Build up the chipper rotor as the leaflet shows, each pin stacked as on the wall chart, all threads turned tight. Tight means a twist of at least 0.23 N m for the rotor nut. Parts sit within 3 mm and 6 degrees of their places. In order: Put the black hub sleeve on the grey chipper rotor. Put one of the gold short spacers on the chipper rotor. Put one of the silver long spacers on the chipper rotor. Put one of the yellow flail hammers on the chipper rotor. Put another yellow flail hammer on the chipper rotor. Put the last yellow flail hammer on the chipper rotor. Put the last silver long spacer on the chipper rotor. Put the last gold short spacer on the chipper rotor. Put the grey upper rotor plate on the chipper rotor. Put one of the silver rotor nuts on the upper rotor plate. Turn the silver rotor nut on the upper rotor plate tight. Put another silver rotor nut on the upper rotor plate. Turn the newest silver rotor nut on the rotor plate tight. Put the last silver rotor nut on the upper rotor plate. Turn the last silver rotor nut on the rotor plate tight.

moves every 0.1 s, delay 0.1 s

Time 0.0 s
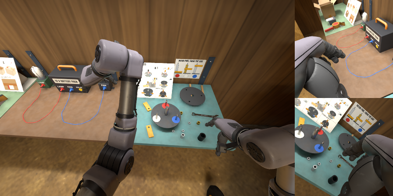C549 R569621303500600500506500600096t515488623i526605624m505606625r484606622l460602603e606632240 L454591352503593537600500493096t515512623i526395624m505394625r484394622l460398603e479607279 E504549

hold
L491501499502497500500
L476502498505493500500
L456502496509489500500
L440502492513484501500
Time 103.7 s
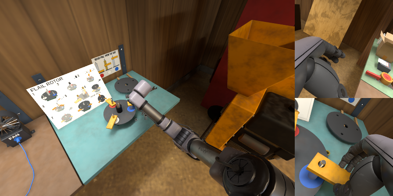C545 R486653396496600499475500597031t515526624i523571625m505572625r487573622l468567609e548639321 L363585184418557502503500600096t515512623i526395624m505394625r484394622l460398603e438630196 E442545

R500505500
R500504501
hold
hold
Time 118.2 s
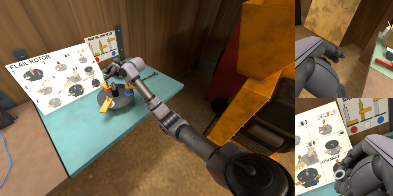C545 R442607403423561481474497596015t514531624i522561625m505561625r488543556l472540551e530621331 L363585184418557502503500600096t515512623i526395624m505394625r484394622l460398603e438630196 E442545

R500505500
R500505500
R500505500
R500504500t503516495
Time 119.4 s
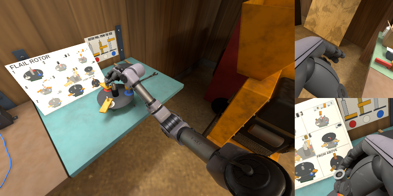C545 R442617403423561481474497596015t515531624i522561625m505561625r488543556l472540551e532625329 L363585184418557502503500600096t515512623i526395624m505394625r484394622l460398603e438630196 E442545

R500510500
hold
hold
R500501500
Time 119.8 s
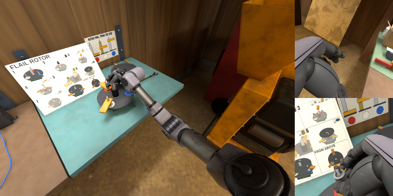C545 R442620403423561481474497596015t515531624i522561625m505561625r488543556l472540551e533626329 L363585184418557503503500600096t515512623i526395624m505394625r484394622l460398603e438630196 E442545

hold
Rt501512497i500494498m500494498
Rt500504499i500498499m500498499
Rt500499500i500501500m500501500
hold
Ri500501500m500501500
Rt500499500i500501500m500501500
Rt500497500i500503500m500503500
Rt500493500i501507500m500508500r500499503l500499502
Ri501507500r500499505l501498505
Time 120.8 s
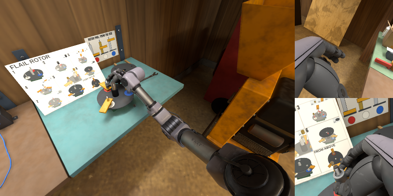C545 R442620403423561481474497596023t515527624i522565625m505564625r488543556l472540551e533626329 L363585184418557502503500600096t515512623i526395624m505394625r484394622l460398603e438630196 E442545

Rt500497500m500505500r500499505l501497506
Rr500499505l500499505
Rr500499504l500500504
R502498501r500498504
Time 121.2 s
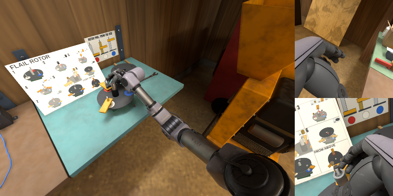C545 R442620403423561481474497596033t515523624i523571626m505571625r488542562l473538557e533626329 L363585184418557502503500600096t515512623i526395624m505394625r484394622l460398603e438630196 E442545

R510491503
R520486507500500499500r500499502
R532497515501500495500
R537513522501500492500
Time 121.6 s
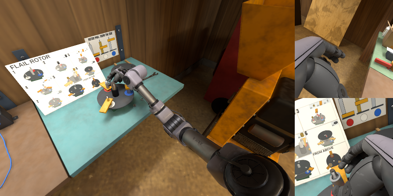C545 R448617405424562481474497596033t515523624i523571626m505571625r489540566l473538559e539624332 L363585184418557503503500600096t515512623i526395624m505394625r484394622l460398603e438630196 E442545

R534520523501500491500
R525518518501500492500
R513511510
R504504503
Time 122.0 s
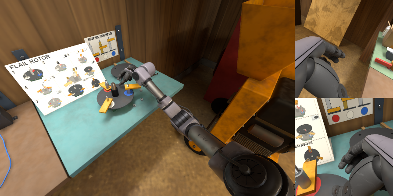C545 R461624413431571482473498596033t515523624i523571626m505571625r489540566l473538559e545622335 L363585184418557503503500600096t515512623i526395624m505394625r484394622l460398603e438630196 E442545

hold
hold
hold
Rt499496501i500505501m500496498
Rt499486502i501516502m500483487
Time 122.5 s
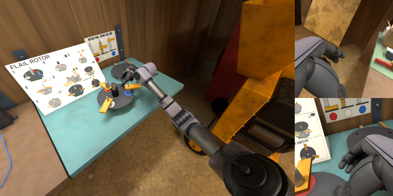C545 R462625414432571482473498596034t515522624i523572626m505570625r489540566l473538559e545622335 L363585184418557502503500600096t515512623i526395624m505394625r484394622l460398603e438630196 E442545

Rt500475501i502523501m500475469
Rt501473499i503527498m500479461
Rt501479497m500491470
Rm500499482
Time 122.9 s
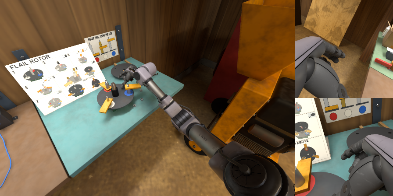C545 R462625414432571482473498596066t515492624i526603625m505543583r489540566l473538559e545622335 L363585184418557502503500600096t515512623i526395624m505394625r484394622l460398603e438630196 E442545

Rm500500491
hold
R501498500t500501500i500498500
R503488503500500499500t500505501i500495500
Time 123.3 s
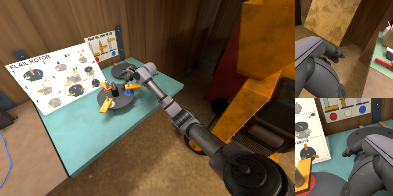C545 R462624414431571482473498596070t515488623i526602625m505543575r489540566l473538559e545622335 L363585184418557502503500600096t515512623i526395624m505394625r484394622l460398603e438630196 E442545

R508480507501500497500t499508501i499492500
R521484516501500494500t499510501i499493499
R531498523501500491500t500510500
R528519520501500492500t500510500i499495499
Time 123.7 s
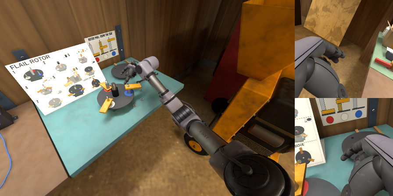C545 R470619420437576483473499596053t515500624i525591626m505543575r489540566l473538559e546616339 L363585184418557503503500600096t515512623i526395624m505394625r484394622l460398603e439630196 E442545

R517537512501500494500t500510500i499493500
R506540504t500511500i499490500
R501531500500501498500t500511500i499489500
R500516500t500511500i499489500
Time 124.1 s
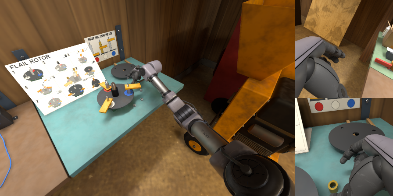C545 R474634423442580484473500596034t515513624i524580626m505543575r489540566l473538559e548619338 L363585184418557502503500600096t515512623i526395624m505394625r484394622l460398603e438630196 E442545

Rt500501500i500498500
Rt500506499i499494499m500500498r500500498l500500499
Rt500498500i500497500m500501500r500501500l500499500
Rt500501500r500500501
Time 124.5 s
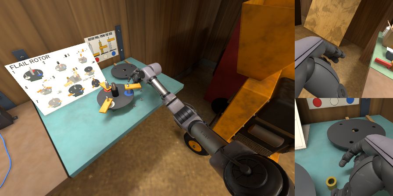C545 R474635423442580484474500597025t515519624i523573625m505543573r489540565l473538559e548619337 L363585184418557502503500600096t515512623i526395624m505394625r484394622l460398603e438630196 E442545

R500500500t500501500i500499500m500500501r500500501l500500501
R497504499t500501500
R492512498t500501500i500498500
R489518497t500506499i499494499m500500498r500500499l500500499
R489518497t500501500i500500501m500500499r500499500l500500499
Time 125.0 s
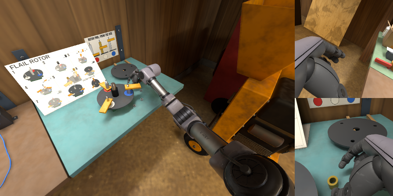C545 R472639422442580484474500597023t515519624i523571625m505543574r489540566l473538560e545621336 L363585184418557502503500600096t515512623i526395624m505394625r484394622l460398603e438630196 E442545

R491513498t500503500i500498500m500500501r500500501l500499500
R496506499t500503501m500500501r500500501l500500501
R499501500501500500500i500497500
Rt500501500r500500499
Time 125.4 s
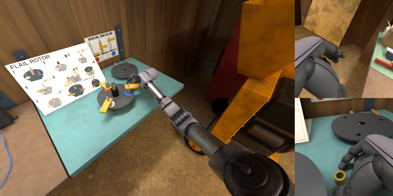C545 R469643422442580484474500597018t515523624i522568625m505543574r489540567l473537560e544622335 L363585184418557502503500600096t515512623i526395624m505394625r484394622l460398603e438630196 E442545

Rt500506499i499493499m500500499r500500498l500500499
Rt500501500i500499500m500500501r500500499l500500499
Rt500504500i500497500m500500501
Rt500506500i500497500r500500501
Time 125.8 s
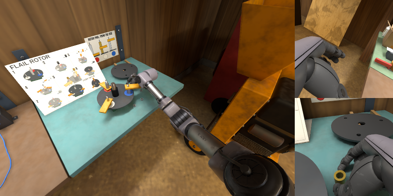C545 R469643422442580485474500597012t515527624i522564625m505543574r489540565l473538559e544622335 L363585184418557502503500600096t515512623i526395624m505394625r484394622l460398603e438630196 E442545

Rt500509500i500495500l500500501
Rt500499500i500499500m500500499
Rt501504498i500493497m500500498r500500499l500500499
Rt501511496i499487495m500500497r500500497l500500497
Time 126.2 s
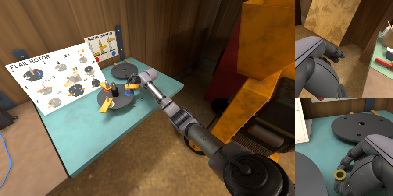C545 R469643422442580485474500597009t515529625i522563626m505544574r489540566l473538560e544622335 L363585184418557502503500600096t515512623i526395624m505394625r484394622l460398603e438630196 E442545

Rt502517495i499485494m500500497
Rm500500497r500500497l500500497
Rm500500497r500500497
Ri499486495m500500497r500500497l500500498
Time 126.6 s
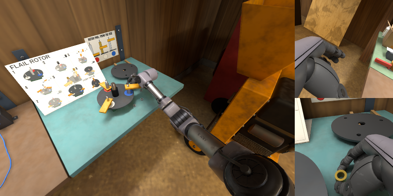C545 R469643422442580485474500597006t514531624i522560625m505544570r489540562l473538556e544622335 L363585184418557502503500600096t515512623i526395624m505394625r484394622l460398603e438630196 E442545

Rm500500497r500500497l500500498
Rm500500497r500501497l500501498
hold
R500492500m500500497r500501498l500501498
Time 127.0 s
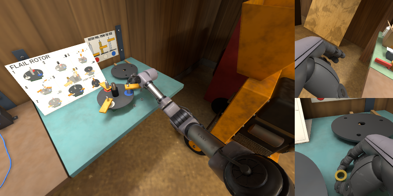C545 R469643422442580485474500597006t514531624i522561625m505544566r488541558l473538553e544622335 L363585184418557502503500600096t515512623i526395624m505394625r484394622l460398603e438630196 E442545

R500477500
R500458500500502500500
R500444501499503500500t504515495m500501498r500501499l500501499
R500437499499504500500
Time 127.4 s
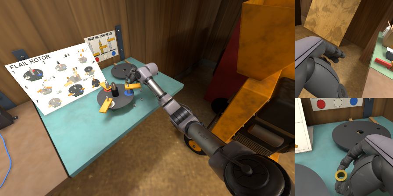C545 R469627422442580486476500597006t514531624i522561625m505544564r488542557l473539552e543617337 L363585184418557502503500600096t515512623i526395624m505394625r484394622l460398603e438630196 E442545

R499437495499504499500
R495441484499505499500
R489452469498505499500
R484465454498506499500
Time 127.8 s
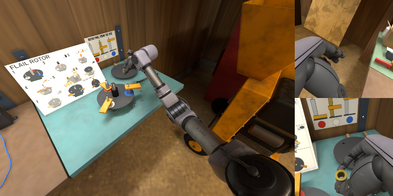C545 R467602415442580489484502599006t514531624i522561625m505545563r488542556l472540551e537612339 L363585184418557502503500600096t515512623i526395624m505394625r484394622l460398603e438630196 E442545

R481483445498506499500
R479496440498506499500
R478502438498506499500
R478505438498505499500
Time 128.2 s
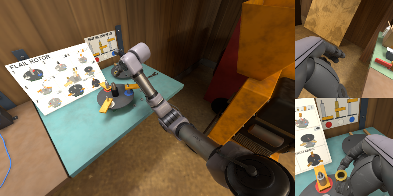C545 R459598390441581494494503600006t514531624i522561625m505545563r488542556l472540551e526621330 L363585184418557502503500600096t515512623i526395624m505394625r484394622l460398603e438630196 E442545

R478507440498505499500
R482514451498504499500
R488524468
R495524485499500499500
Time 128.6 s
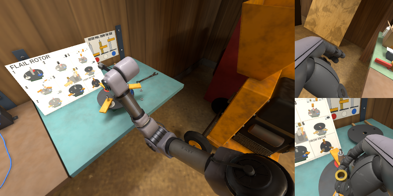C545 R452604370441581496500505600006t514531624i522561625m505545563r488542556l472540551e514630313 L363585184418557502503500600096t515512623i526395624m505394625r484394622l460398603e439630196 E442545

R499512496t504512497i499488496r500501499l500501500
Rt504507498i499493498
Rt503505499i499494499
Ri499494498r500500501
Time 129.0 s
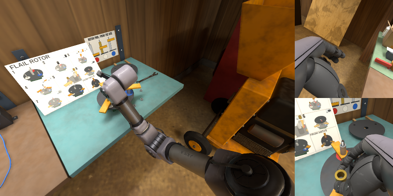C545 R452607369442581495500506600008t516531624i522562625m505545563r488543555l472541551e514632311 L363585184418557503503500600096t515512623i526395624m505394625r484394622l460398603e439630196 E442545

Rm500500501
R500501500
R500503500502500500500
R500505499504500500500t501508498i499493498
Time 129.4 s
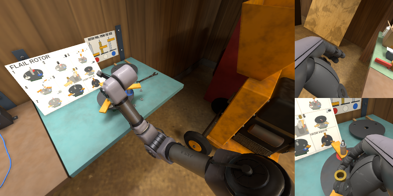C545 R452607369442581496500505600008t516530624i522561625m505545563r488543556l472541551e515633311 L363585184418557503503500600096t515512623i526395624m505394625r484394622l460398603e438630196 E442545

R500506497505500499500t501509498m500500499
R500506498i499492498
R499505499502500500500t502509498r500500499
R500505500i499490497
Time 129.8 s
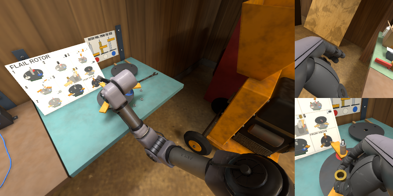C545 R452610369443582500500500600008t515531624i522561625m505545563r488543556l472541551e515635308 L363585184418557502503500600096t515512623i526395624m505394625r484394622l460398603e438630196 E442545

R500506500t502510498
R500506500t502510497
R500505500t502511497
R500505500
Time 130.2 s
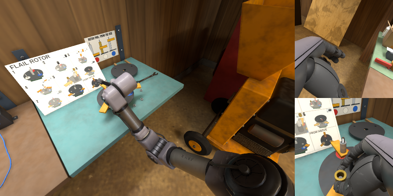C545 R452612369443582500500499600007t516531624i522561625m505545563r488543555l472541551e516637307 L363585184418557502503500600096t515512623i526395624m505394625r484394622l460398603e438630196 E442545

R500505500i499489496
R500506500
R500505500
R500503500t502511497
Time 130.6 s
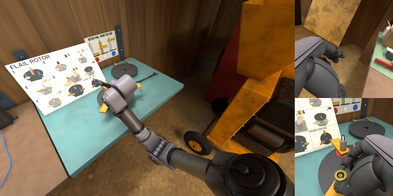C545 R452614369443582500500499600007t515531624i522561625m505545563r488543555l472541551e517638306 L363585184418557502503500600096t515512623i526395624m505394625r484394622l460398603e438630196 E442545

hold
hold
R500506500
R500512501
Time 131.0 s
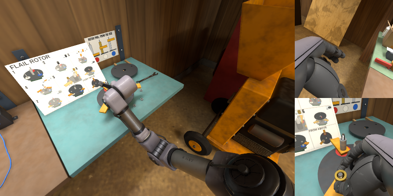C545 R452616369443582500500499600007t515531624i522561625m505545563r488543555l472541551e518639306 L363585184418557503503500600096t515512623i526395624m505394625r484394622l460398603e438630196 E442545

R501512500500501500500
R501508500
R500504500
Rt501512496i499489496
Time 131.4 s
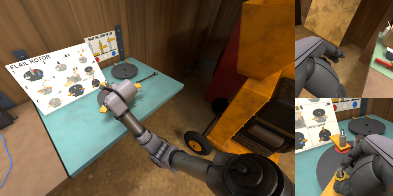C545 R452619369442582501501499600007t516530624i522561625m505545563r488543555l472541551e520641305 L363585184418557503503500600096t515512623i526395624m505394625r484394622l460398603e439630196 E442545

Rt501514496i499488496
Rt502516495i499486495
Rt501513496i499489496
Rt501504499i500496499
Rt500499500i500501500
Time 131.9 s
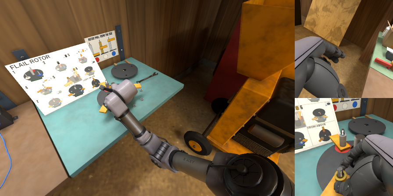C545 R452619369442582501501499600007t515530624i522560625m505545563r488543555l472541551e520641305 L363585184418557502503500600096t515512623i526395624m505394625r484394622l460398603e439630196 E442545

hold
Rt500499500i500501500
Rt500499500i500501500
Rt500497500i500503500
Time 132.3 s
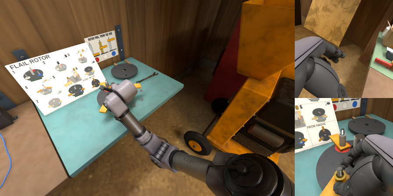C545 R452619369443582501501499600010t515528624i522563625m505545563r488543555l472541551e520641305 L363585184418557502503500600096t515512623i526395624m505394625r484394622l460398603e438630196 E442545

Rt500494500i501507500m500499503r500499503l500499502
Rt500495500m500499506r500497506l501498505
R500500500m500500506r500498507l501498506
R501498500m500500506r500499506l500498505
